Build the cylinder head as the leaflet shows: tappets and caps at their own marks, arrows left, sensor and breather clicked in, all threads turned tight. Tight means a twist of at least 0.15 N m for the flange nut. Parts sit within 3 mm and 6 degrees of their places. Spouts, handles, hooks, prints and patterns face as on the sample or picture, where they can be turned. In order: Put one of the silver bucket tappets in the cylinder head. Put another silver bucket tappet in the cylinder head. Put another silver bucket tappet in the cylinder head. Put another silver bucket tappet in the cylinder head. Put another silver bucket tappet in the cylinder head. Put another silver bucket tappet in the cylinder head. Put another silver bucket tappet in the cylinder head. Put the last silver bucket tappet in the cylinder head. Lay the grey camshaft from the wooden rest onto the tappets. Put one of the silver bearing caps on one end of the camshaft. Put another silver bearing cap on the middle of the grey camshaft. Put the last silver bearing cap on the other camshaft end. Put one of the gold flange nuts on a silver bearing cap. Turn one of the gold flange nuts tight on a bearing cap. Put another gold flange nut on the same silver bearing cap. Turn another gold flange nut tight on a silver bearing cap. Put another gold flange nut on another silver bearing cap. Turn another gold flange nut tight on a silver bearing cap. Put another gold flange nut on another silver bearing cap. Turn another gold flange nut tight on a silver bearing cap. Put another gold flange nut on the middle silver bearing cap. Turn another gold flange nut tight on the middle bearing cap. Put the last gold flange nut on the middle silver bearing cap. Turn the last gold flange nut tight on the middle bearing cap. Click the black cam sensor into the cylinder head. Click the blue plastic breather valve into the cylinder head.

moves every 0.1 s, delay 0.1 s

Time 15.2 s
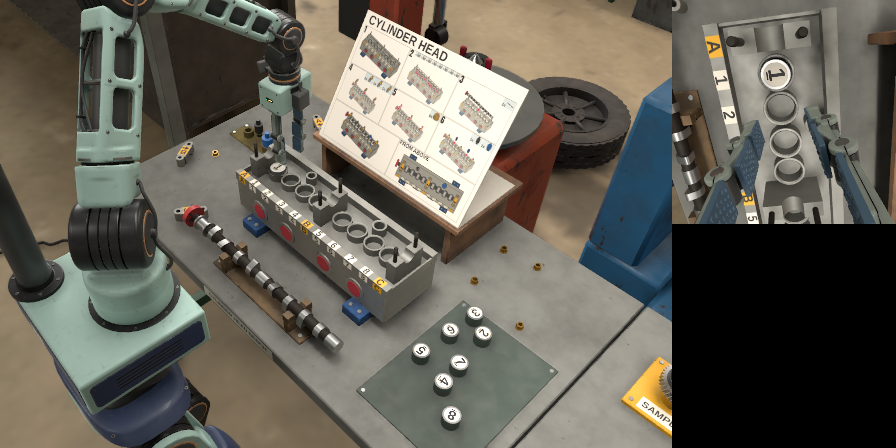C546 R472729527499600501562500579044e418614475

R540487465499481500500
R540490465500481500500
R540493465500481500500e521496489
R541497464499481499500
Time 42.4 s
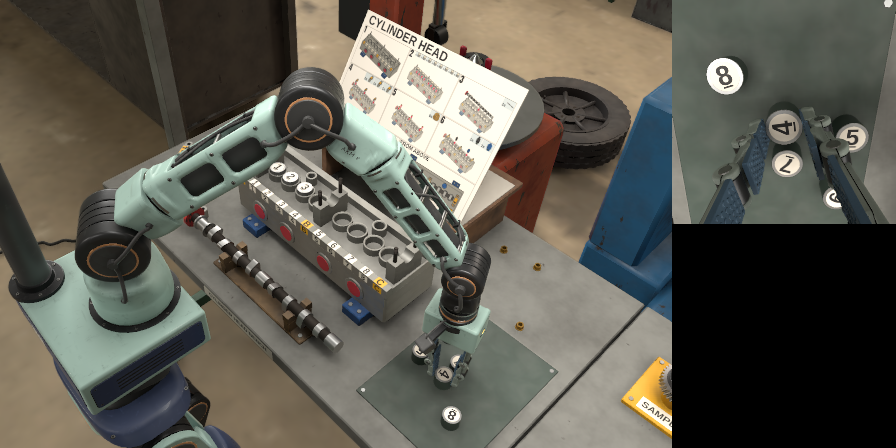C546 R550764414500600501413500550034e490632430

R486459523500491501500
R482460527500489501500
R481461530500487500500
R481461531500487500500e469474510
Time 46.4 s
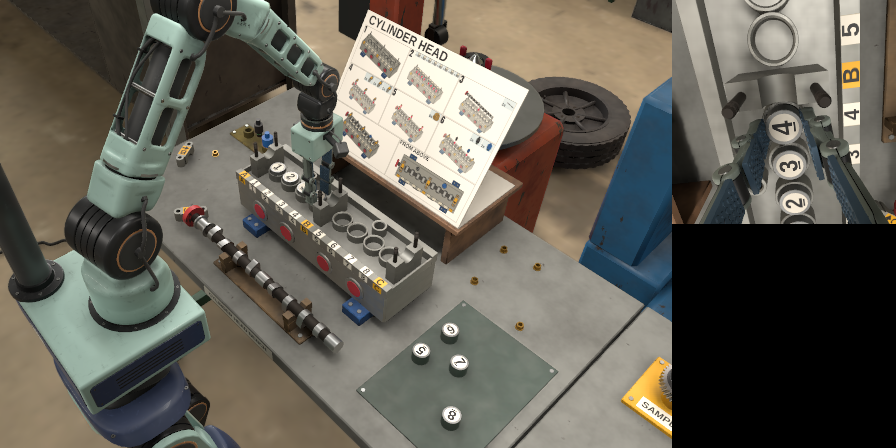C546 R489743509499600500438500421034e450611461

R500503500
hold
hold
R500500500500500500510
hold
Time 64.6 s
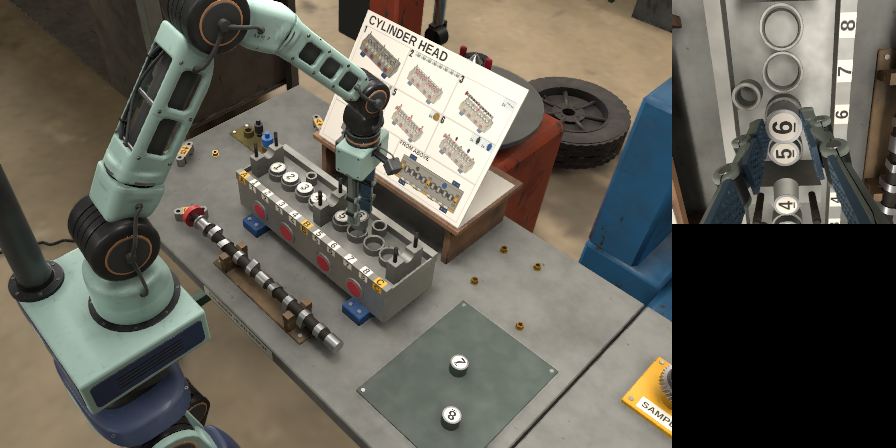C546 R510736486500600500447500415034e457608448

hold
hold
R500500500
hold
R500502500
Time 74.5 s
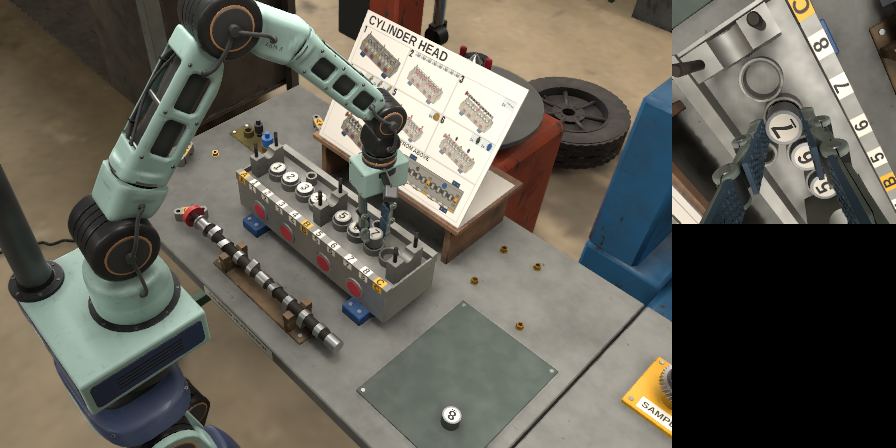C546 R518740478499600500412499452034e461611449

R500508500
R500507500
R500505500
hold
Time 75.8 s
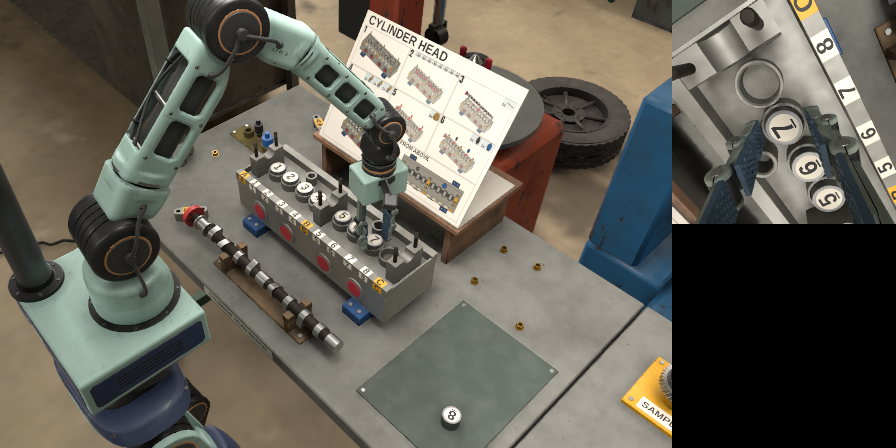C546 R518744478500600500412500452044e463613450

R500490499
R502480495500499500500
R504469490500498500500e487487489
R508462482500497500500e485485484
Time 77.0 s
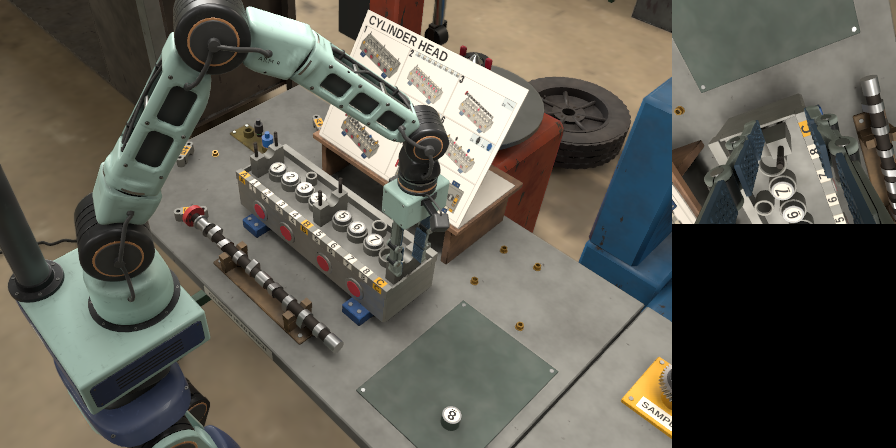C546 R531725446499600501422500438044e461606433

R516528459500494499500
R516529459500494499500
R517529460499494499500
R517530460499494499500
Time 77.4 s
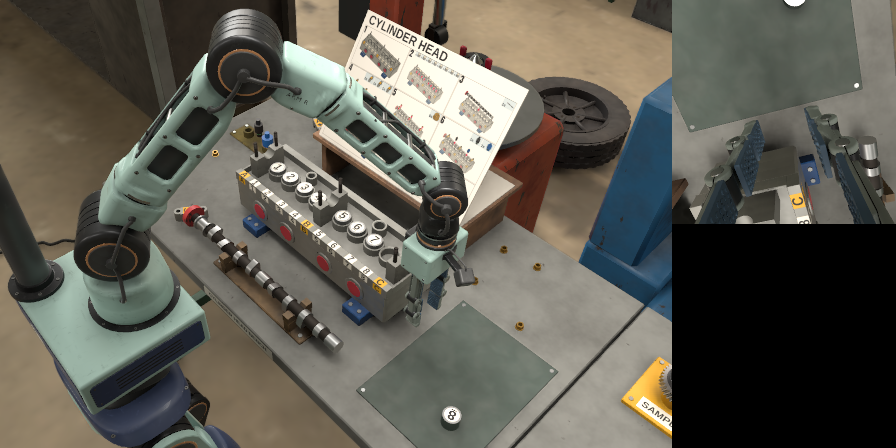C546 R540739426499600501429500430044e472612427

R516529460500494499500
R516529459500494500500e523523481
R516530459500494500500
R515529464500494499500
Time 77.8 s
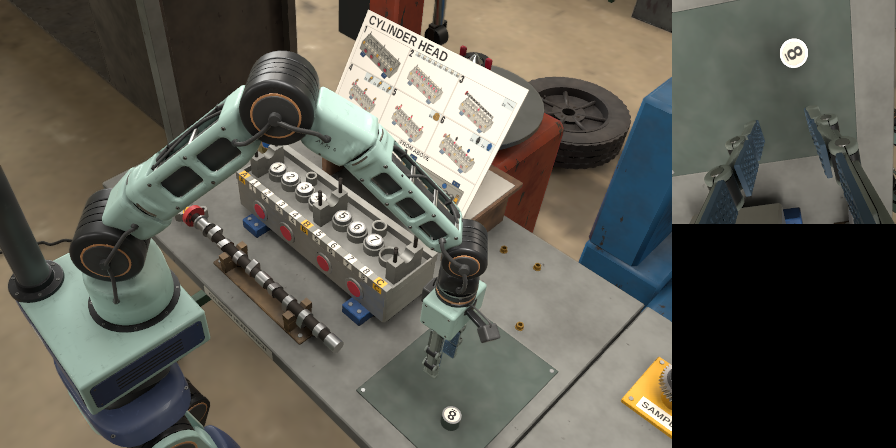C546 R547752408499600501436500423044e483621418

R512527470500495499500
R508522479499497499500
R505516488499498499500
R502509495
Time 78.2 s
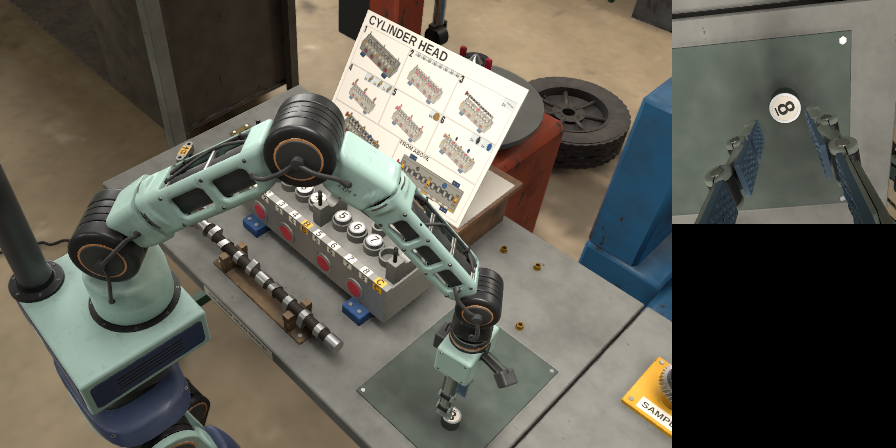C546 R552762398499600501440500420044e491631410

R501503498
hold
R500500500
hold
R500502500
R500505500
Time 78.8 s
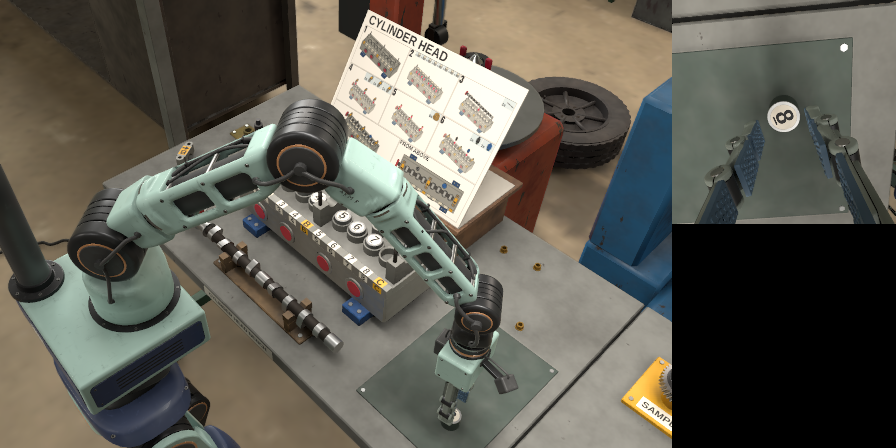C546 R553764396500600500441500419044e492633409

R500508500500501500500
R500511500500502500500
R501512500
R501511500
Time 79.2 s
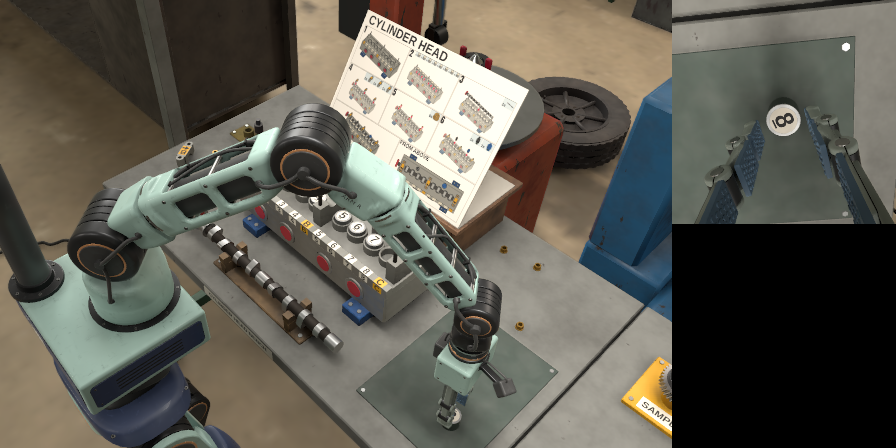C546 R552768396500600500440500420044e493635409

R500508500
R499505500
hold
R500501500
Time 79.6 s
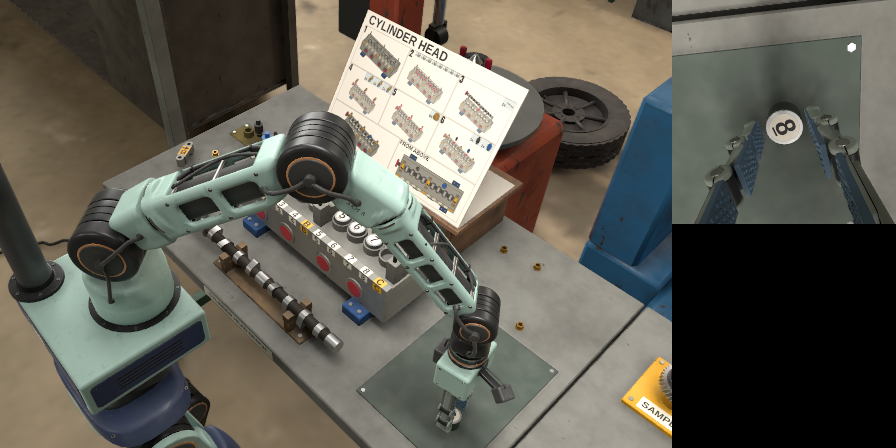C546 R553771396500600500440500420044e494637409

R500500500500500500460
R500500500500500500460
R500500500500500500460
R500500500500500500490
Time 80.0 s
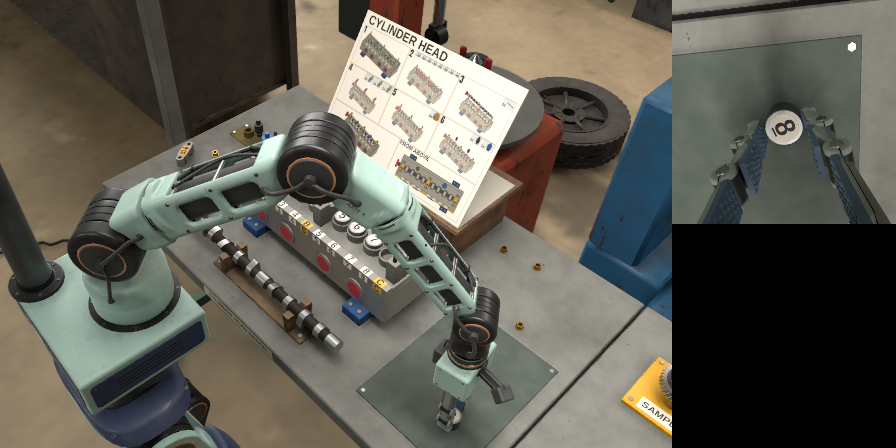C546 R553771396500600500440500420035e495637409

R500500500500500500490
R500500500500500500490
hold
hold
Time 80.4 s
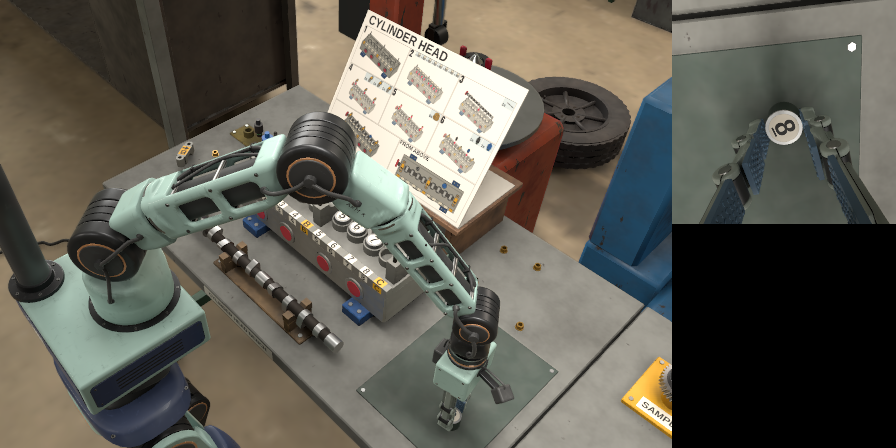C546 R553771396500600500440500420034e495638409

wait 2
R500496501500501500500
R499490502500502500500
R498481504500506500500
R497474508500511500500
R495469517500521500500
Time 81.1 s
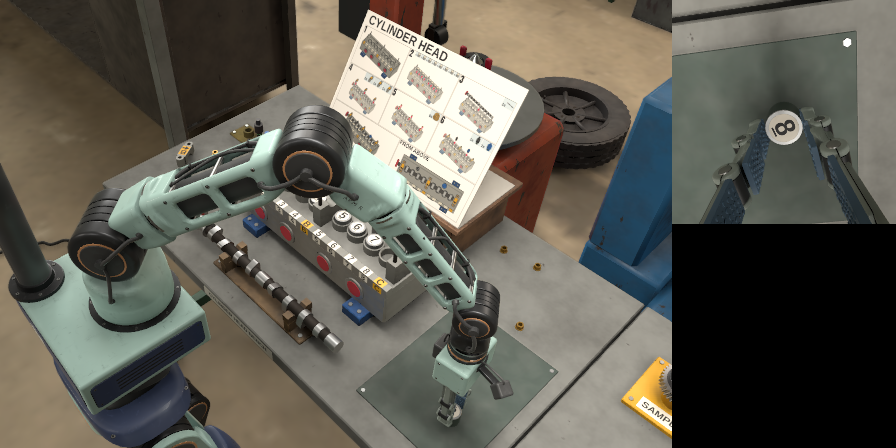C546 R552767397500600500436500423034e493634410

R492468524500532501500e485478529
R490469530500539501500e484479535
R489471532500541501500e483481534
R489472533500543500500e481482532
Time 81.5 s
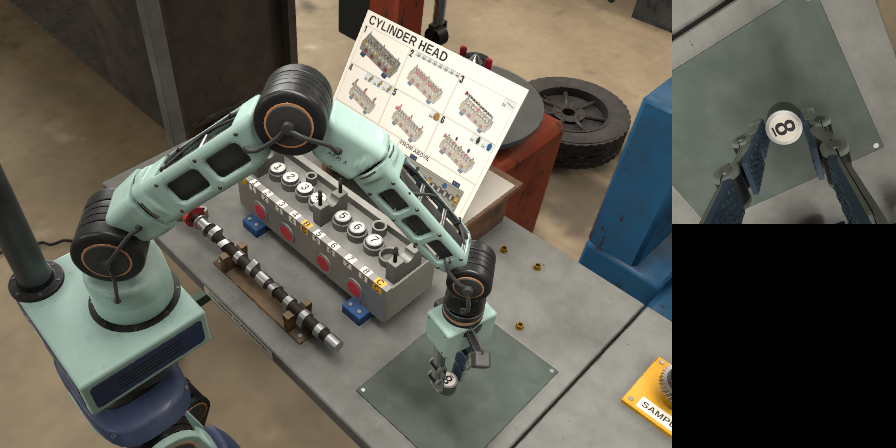C546 R549754406500600500410500457034e486625421

R489472533500543500500e480484531
R489473533501543501500e479486530
R489473532501543501500
R489473532500543501500
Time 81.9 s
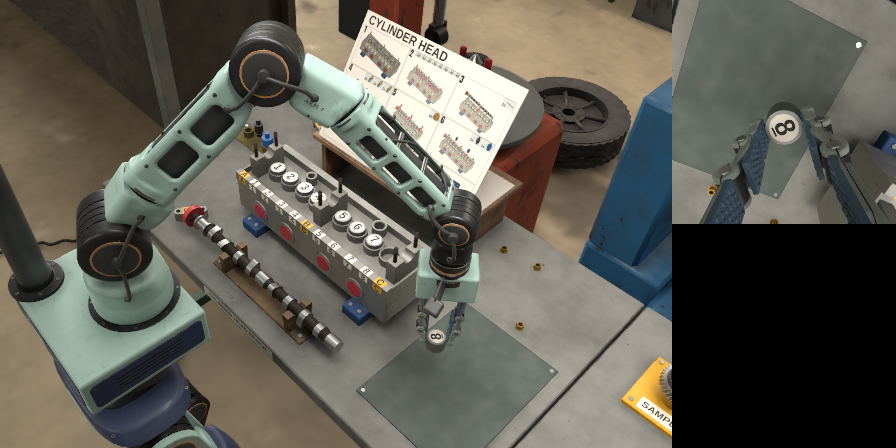C546 R544743419500600500401500511034e477617434

R489473532500543500500
R489473532500543500500
R489473532500543501500
R489474533500544501500
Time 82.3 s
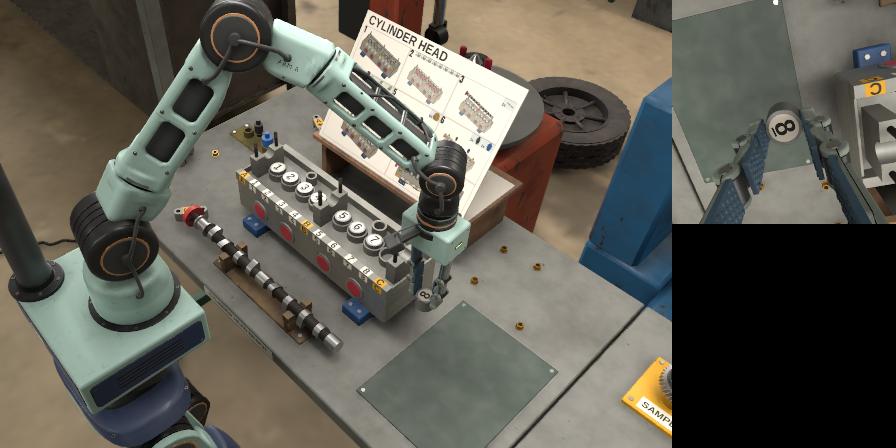C546 R539730434500600501433500574034e466612444

R489476533500544501500
R489480532500543500500
R489484532501543500500e480500521
R488491533501544500500e483503523
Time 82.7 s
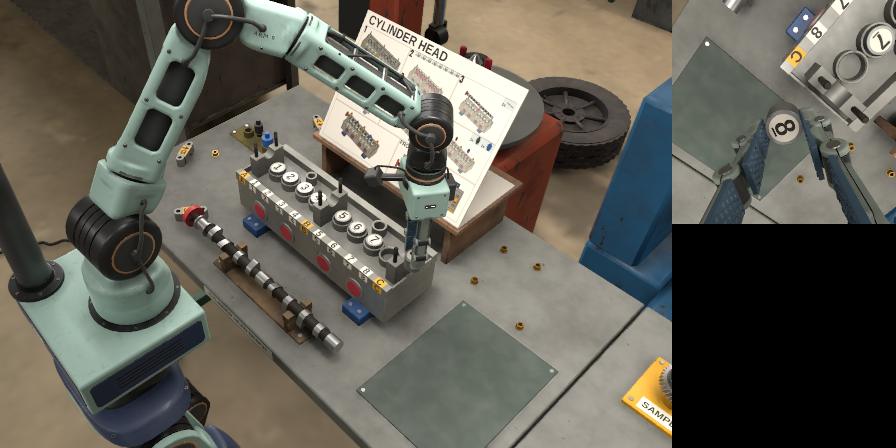C546 R534720448500600500491500600034e456610452

R489496533500544500500
R489502531500542500500
R490508528500539500500
R492518523500532500500
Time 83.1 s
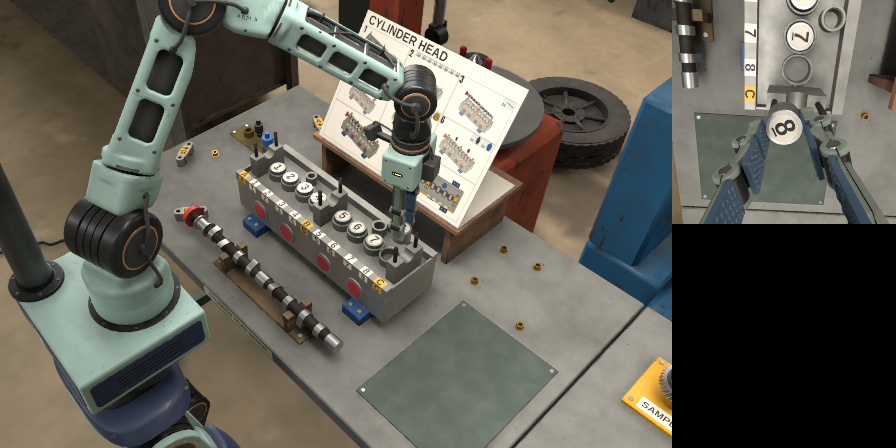C546 R529718460500600501546500589034e449611462

R495527517501523500500
R497534510501514500500
R498535505500507500500
R499528502500503500500
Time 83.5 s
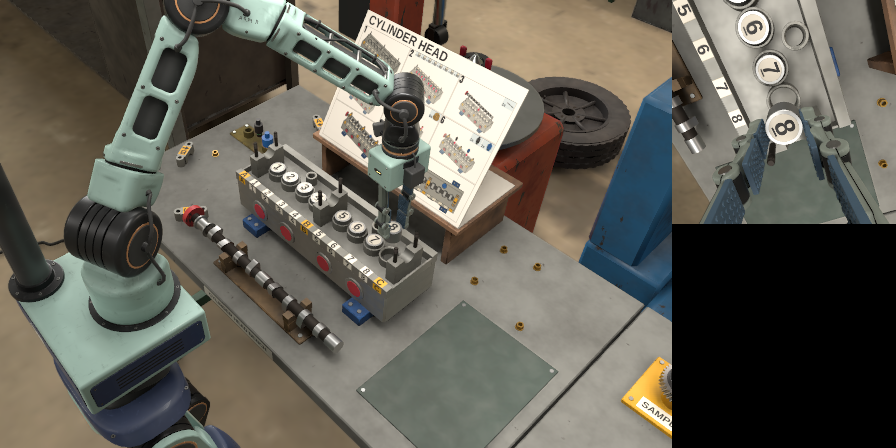C546 R526729470499600501580500560034e449617470

R500517500e505509506
R500507499
hold
hold
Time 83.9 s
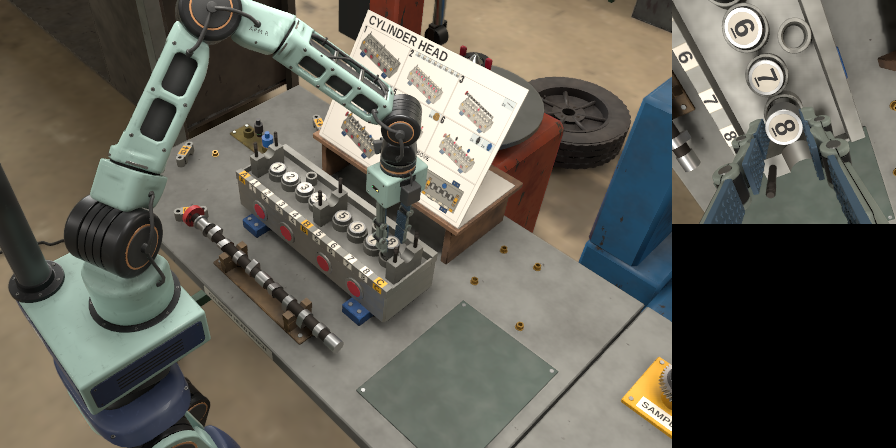C546 R526738470499600501581500558034e451621473

hold
R500502501
R500505501
R500507500
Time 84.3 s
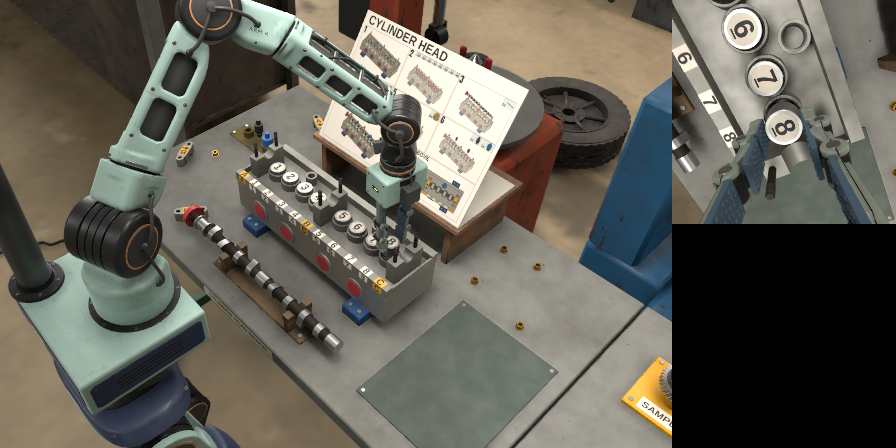C546 R526738470499600501581500558034e452622473

R500508499500501500500
R500509499
R500509500
R500508500
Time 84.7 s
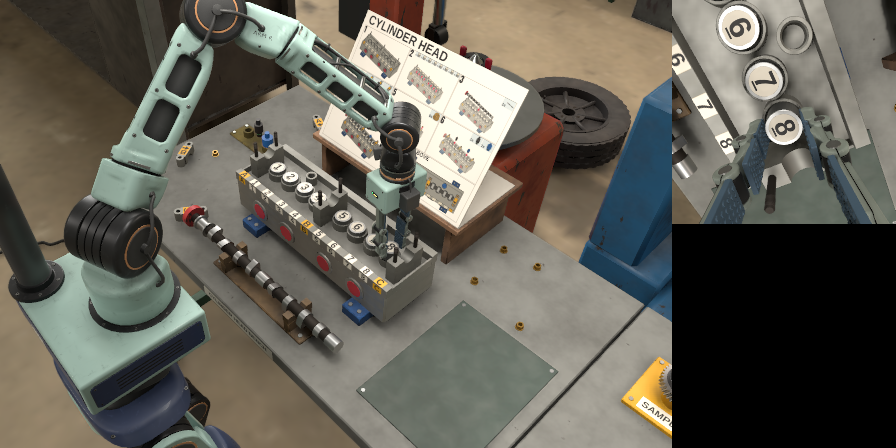C546 R526741470499600501582500558034e453623474

R500506500
R500504500
R500503500
hold
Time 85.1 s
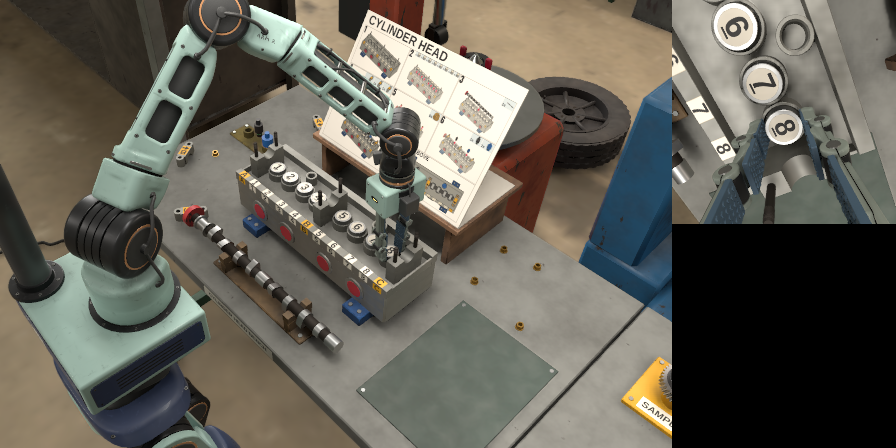C546 R526744470499600501582500558034e454624475

hold
R500500500500500500510
hold
hold
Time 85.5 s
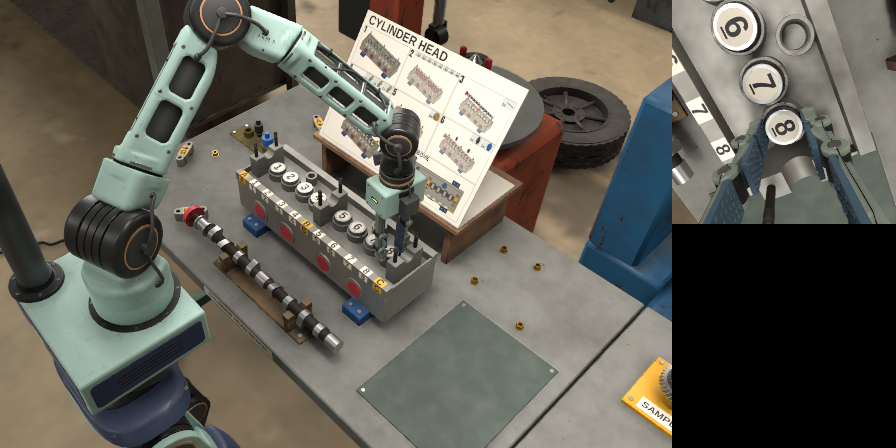C546 R526745470499600501582500558035e454625475

hold
R500499500
R500494500
R499487500
R495479500
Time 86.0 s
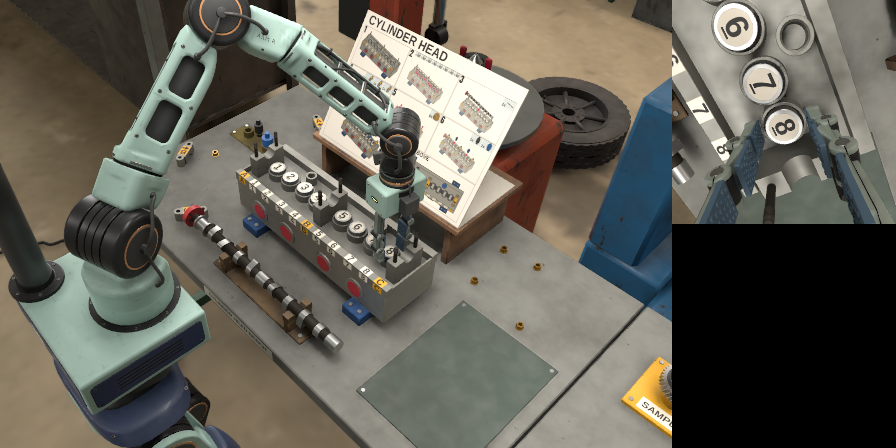C546 R526744470499600501582500557044e454624474

R489474501500499500500
R480479502
R471489503500498500503
R460499503500497500500
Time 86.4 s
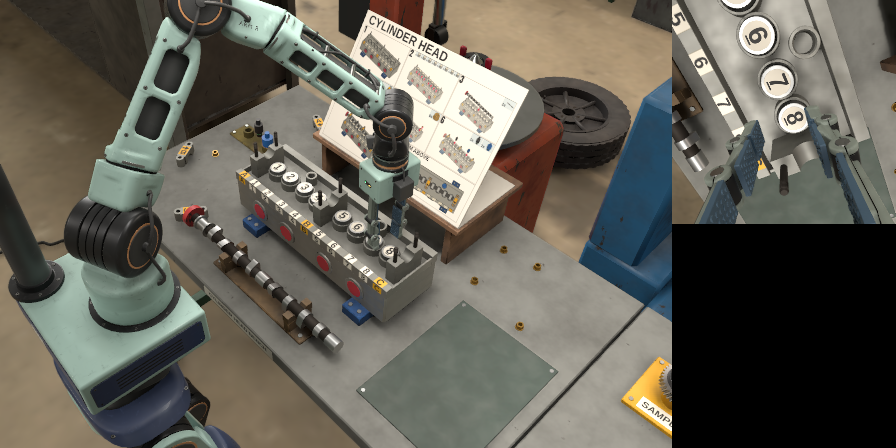C546 R521734471500600501581500558044e447618471

R453505504500497501500e469485495
R449508504499497501500e469486495
R449509505499497501500e470486491
R449510505500497501500e472487488
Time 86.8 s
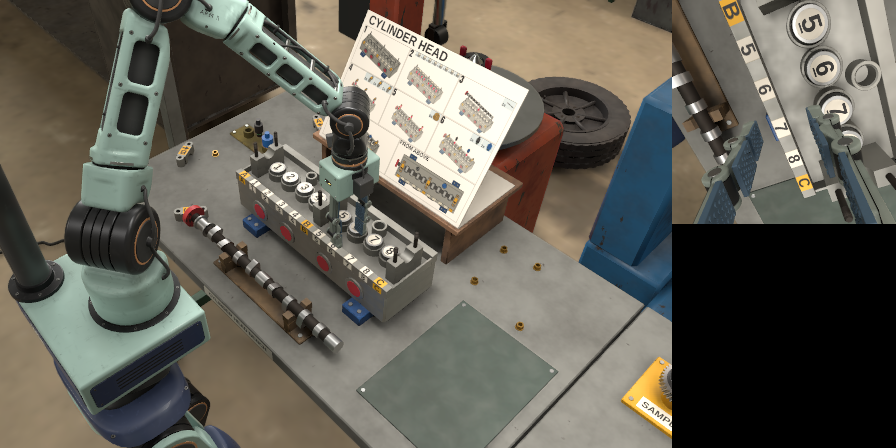C546 R502736472500600501579500562047e434610468

R449510504500497500500e473488488
R450512504500497500500e476490489
R451515504500498501500
R452519504500498501500
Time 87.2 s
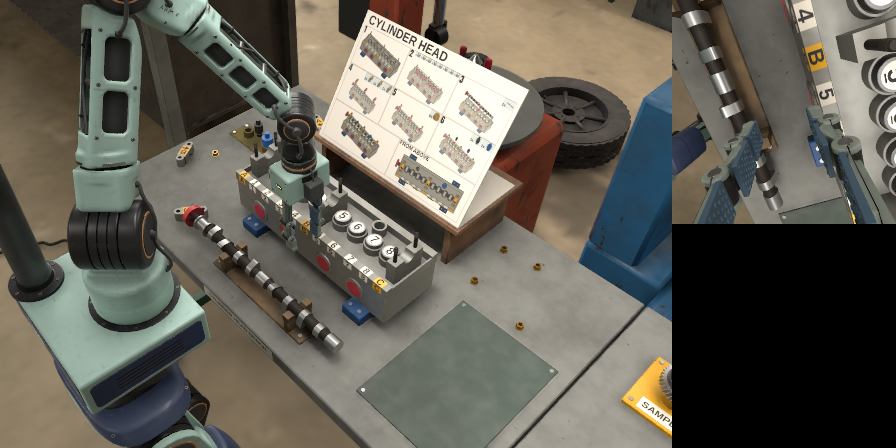C546 R480740474500600501576500565047e422605462

R455521504500497501500
R462522504
R470522503500498501500
R481517501
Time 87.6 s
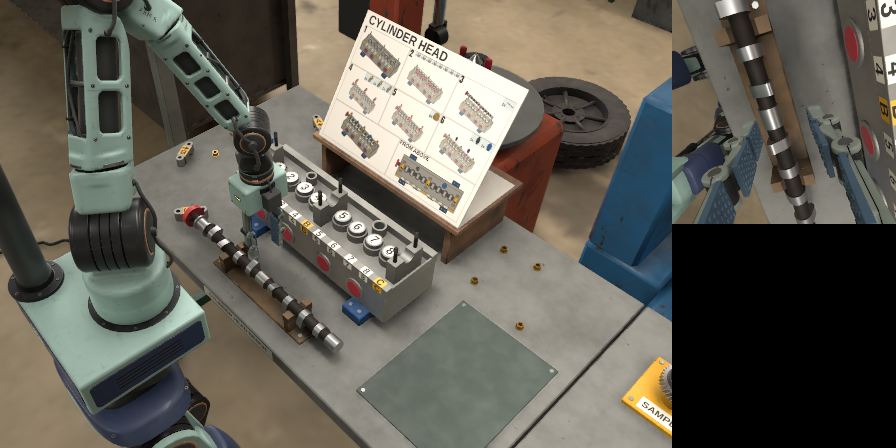C546 R461749475499600500573500568047e417605462

R490511500
R496505500
hold
hold
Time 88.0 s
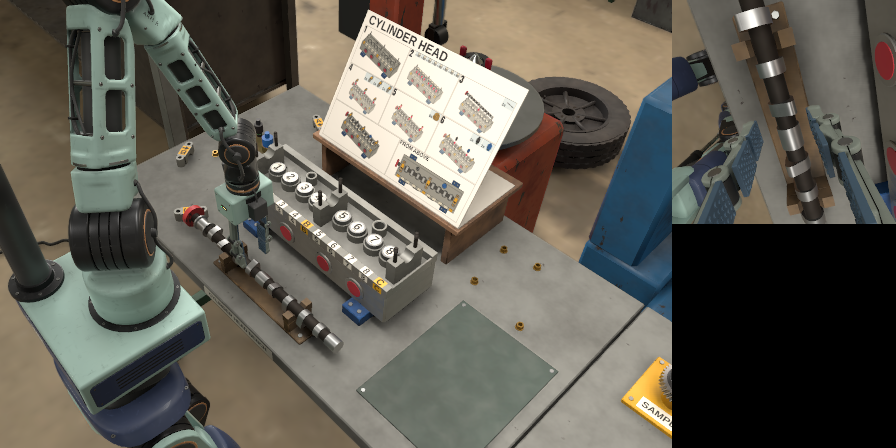C546 R455755475499600500573500569047e418606465

hold
R500503501
R500507501
R500512500
R499516500
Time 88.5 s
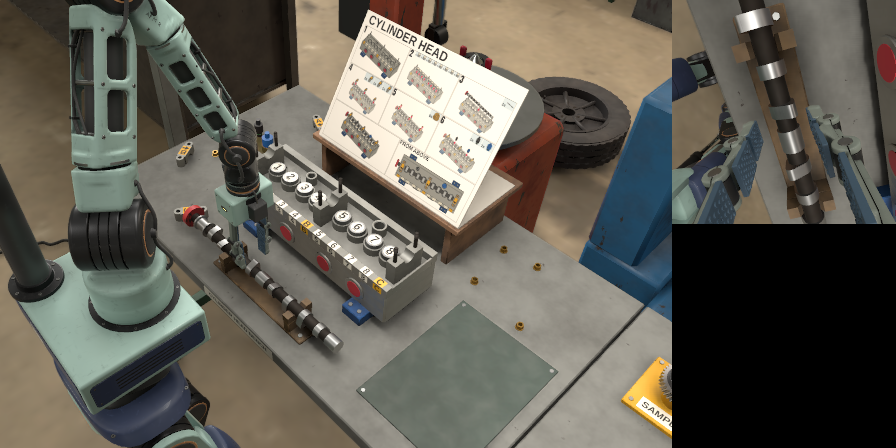C546 R455756475499600500573501569047e419607466

R499517500
R500517500
R501515500
R500513500e512508508
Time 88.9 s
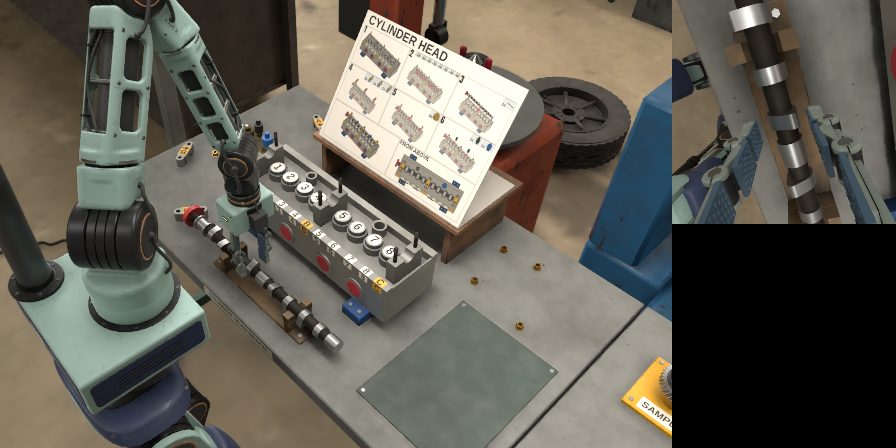C546 R455763475499600500573501569047e425611471

R500510500
R500508500
R500506500
hold
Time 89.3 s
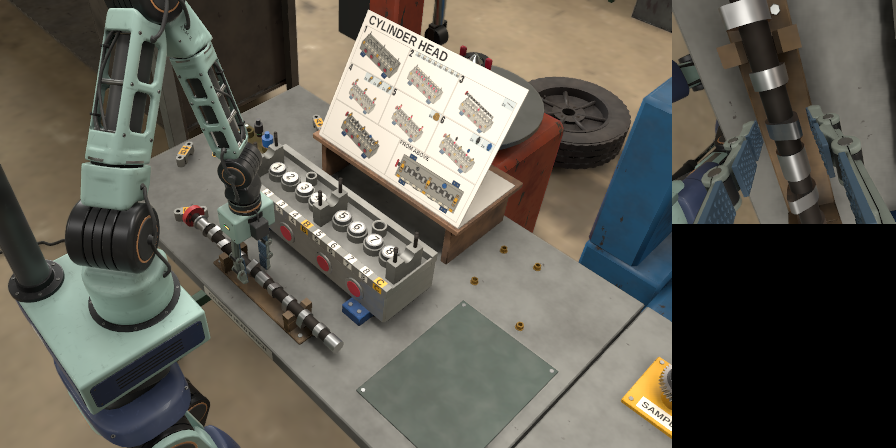C546 R455768476499600500573500569047e430614474

R500501501
hold
R500500500500500500460
R500500500500500500460
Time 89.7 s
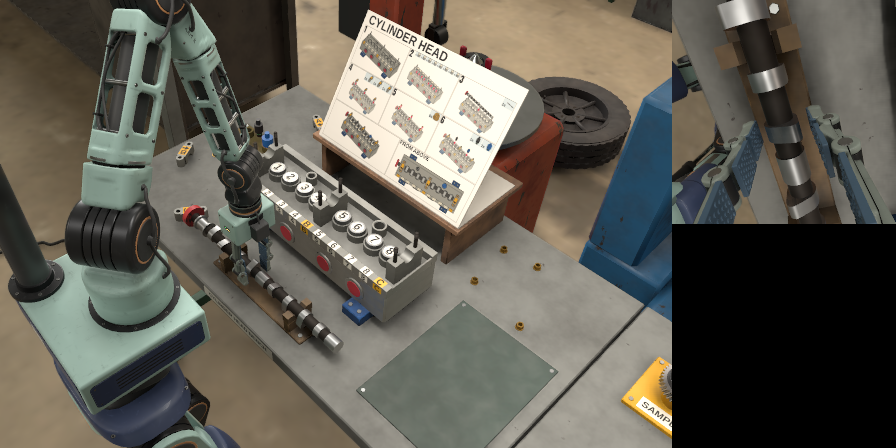C546 R455769476499600500573500569047e431615474

R500500500500500500460
hold
hold
hold
R500500500500500500460
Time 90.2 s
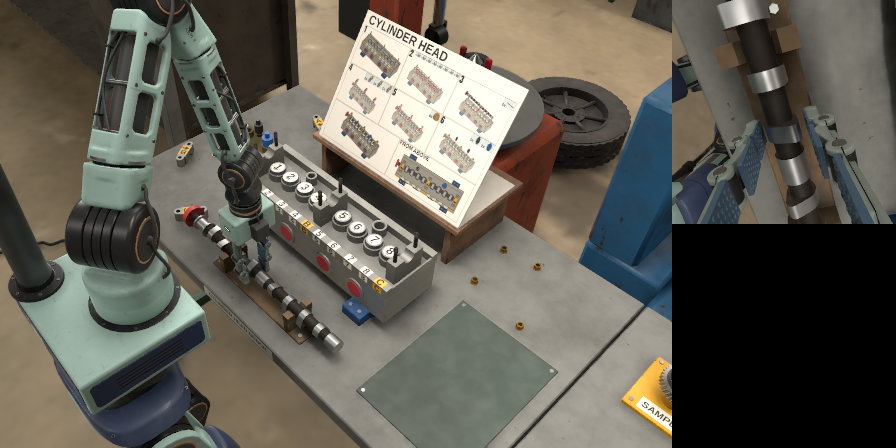C546 R455769476499600500573500569035e431615474

hold
hold
hold
hold
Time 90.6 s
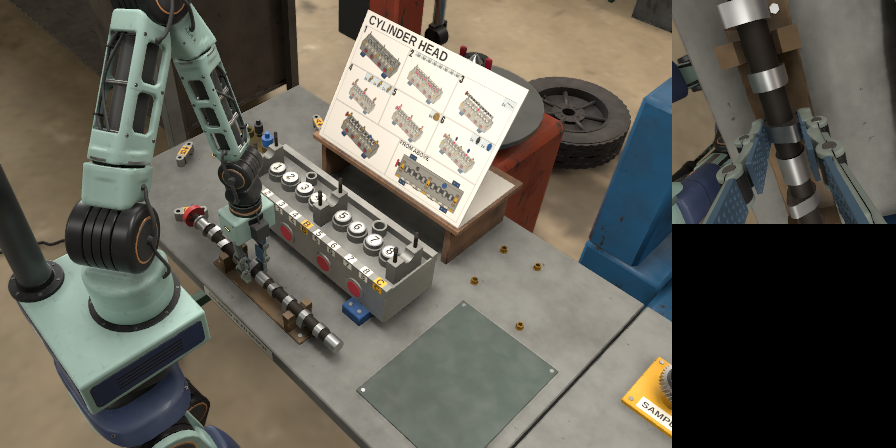C546 R455769476499600500573501569029e431615474

hold
R500496500
R500491500
R501480501
R502469501
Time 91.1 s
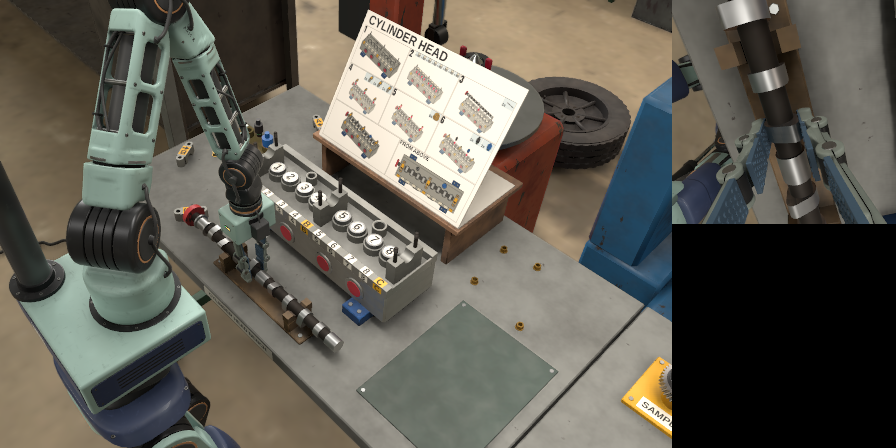C546 R455768476498600500573501569029e430614474

R504453504
R509448509
R516451517
R523456522
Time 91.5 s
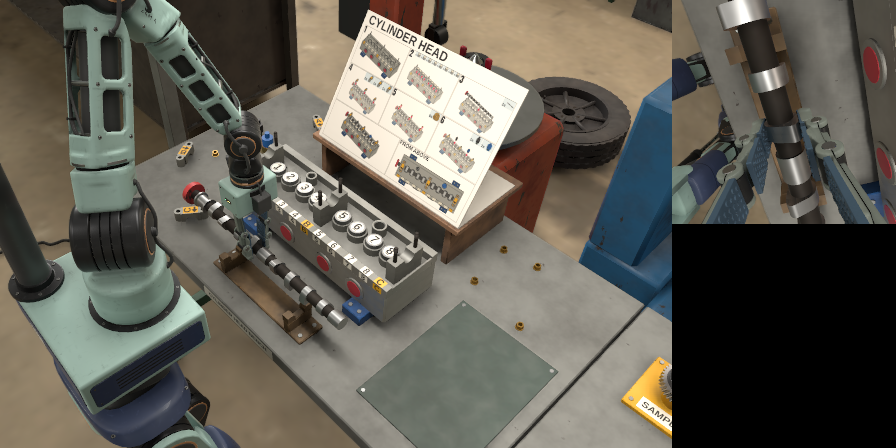C546 R457750478499600499573502569029e416606465

R528456526
R530456527
R529458527
R529460527
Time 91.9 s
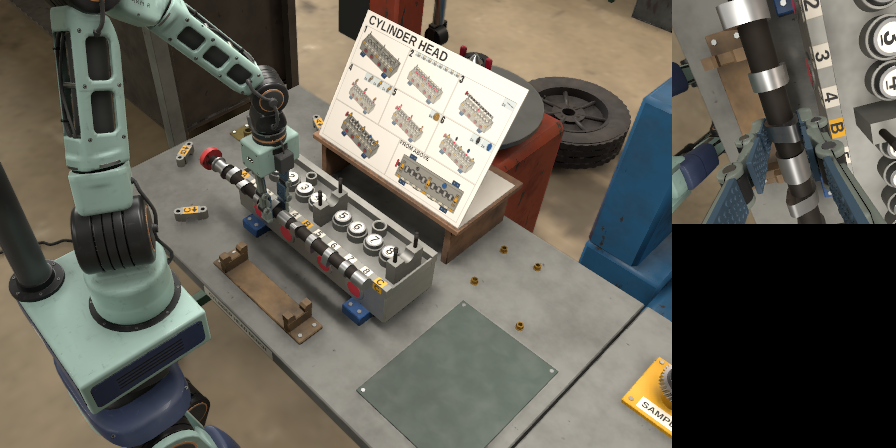C546 R469734489498600499573502569029e412604460

R531464528
R532471529
R530484529e511516525
R525497525e511519527
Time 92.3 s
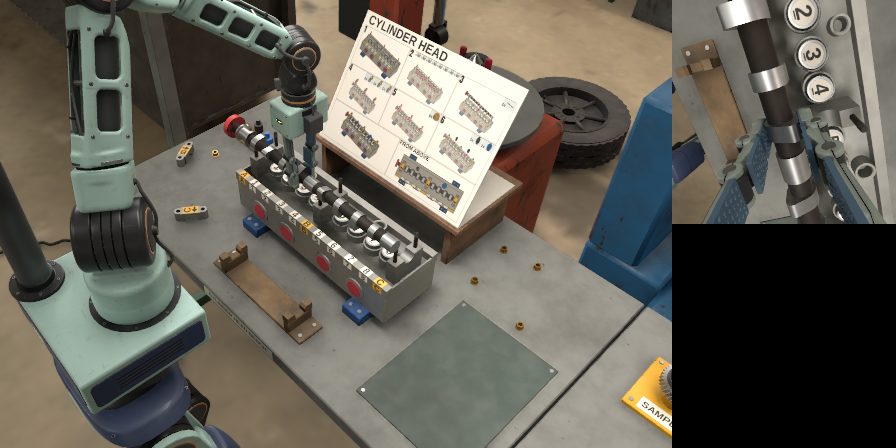C546 R482722501498600500573502569029e416606465

R518509517e511518523
R511516510e510514517
R504514504e507510511
R501506502e503505505
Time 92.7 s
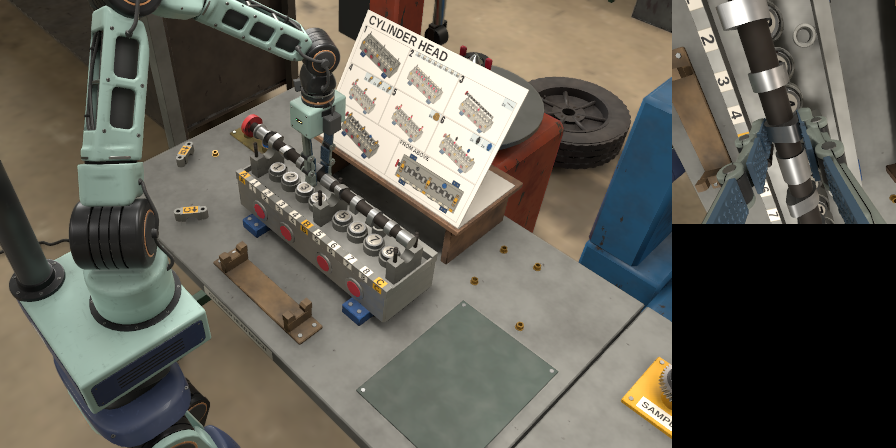C546 R489730508498600500573502569029e421614476

R500498500e501501501
Re501499499
hold
R499493499
